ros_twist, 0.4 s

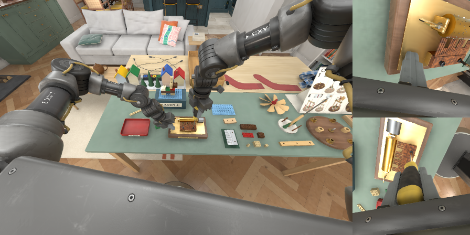R 489 -25 213, 0 0 -100, -79 -61 0, 29. L 476 96 54, 7 -48 -88, 13 -87 48, 0. Base. Head 10 54. Camera 120 13 671, 57 10 -81, 17 -98 0

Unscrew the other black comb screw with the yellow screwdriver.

right_twist: {linear: {x: 0.000, y: 0.000, z: 0.005}, angular: {x: 0.00, y: 0.01, z: -1.86}}
right_gripper: {position: 0.000}
left_twist: {linear: {x: 0.000, y: 0.000, z: 0.000}, angular: {x: 0.00, y: 0.00, z: 0.00}}
left_gripper: {position: 0.000}
cmd_vel: {linear: {x: 0.000, y: 0.000}, angular: {z: 0.000}}
head: {pan: 0.00, tilt: 0.00}
